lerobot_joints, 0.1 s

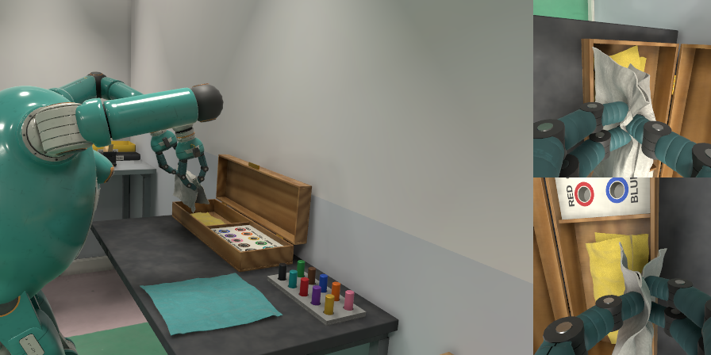R joints 114 32 -84 99 -97 79 92, 476 46 179, 32 1 -95, -95 1 -32, 0, tips 0 9 140, 12 25 146, -12 23 146. L joints 105 80 -86 132 -107 71 80, 457 211 185, 44 0 -90, 90 0 44, 0, tips 0 12 142, 12 -3 142, -12 1 146. Torso joints 461. Base. Camera -88 -1377 508, 49 85 -19, 87 -48 6
{"right_j1.pos": 113.6, "right_j2.pos": 32.5, "right_j3.pos": -84.3, "right_j4.pos": 98.6, "right_j5.pos": -97.1, "right_j6.pos": 79.4, "right_j7.pos": 92.1, "right_grip.pos": 0, "right_thumb_x.pos": 0.0, "right_thumb_y.pos": 8.8, "right_thumb_z.pos": 140.3, "right_index_x.pos": 11.5, "right_index_y.pos": 24.5, "right_index_z.pos": 146.1, "right_middle_x.pos": -11.5, "right_middle_y.pos": 22.6, "right_middle_z.pos": 146.2, "left_j1.pos": 104.8, "left_j2.pos": 79.8, "left_j3.pos": -86.3, "left_j4.pos": 131.8, "left_j5.pos": -107.3, "left_j6.pos": 70.9, "left_j7.pos": 80.1, "left_grip.pos": 0, "left_thumb_x.pos": 0.0, "left_thumb_y.pos": 11.6, "left_thumb_z.pos": 142.4, "left_index_x.pos": 11.5, "left_index_y.pos": -2.6, "left_index_z.pos": 142.2, "left_middle_x.pos": -11.5, "left_middle_y.pos": 1.2, "left_middle_z.pos": 145.7, "t1.pos": 460.9, "forward.pos": 0.0, "left.pos": 0.0, "turn_left.pos": 0.0}

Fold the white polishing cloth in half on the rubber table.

{"right_j1.pos": 113.9, "right_j2.pos": 32.7, "right_j3.pos": -84.3, "right_j4.pos": 102.0, "right_j5.pos": -97.9, "right_j6.pos": 79.9, "right_j7.pos": 95.4, "right_grip.pos": 0, "right_thumb_x.pos": 0.0, "right_thumb_y.pos": 20.4, "right_thumb_z.pos": 131.9, "right_index_x.pos": 11.5, "right_index_y.pos": 8.7, "right_index_z.pos": 140.8, "right_middle_x.pos": -11.5, "right_middle_y.pos": 5.3, "right_middle_z.pos": 140.3, "left_j1.pos": 104.2, "left_j2.pos": 81.4, "left_j3.pos": -85.9, "left_j4.pos": 136.2, "left_j5.pos": -109.5, "left_j6.pos": 71.5, "left_j7.pos": 83.3, "left_grip.pos": 0, "left_thumb_x.pos": 0.0, "left_thumb_y.pos": -5.5, "left_thumb_z.pos": 133.5, "left_index_x.pos": 11.5, "left_index_y.pos": 5.2, "left_index_z.pos": 138.2, "left_middle_x.pos": -11.5, "left_middle_y.pos": 19.3, "left_middle_z.pos": 135.3, "t1.pos": 460.9, "forward.pos": -0.1, "left.pos": 0.2, "turn_left.pos": 0.0}
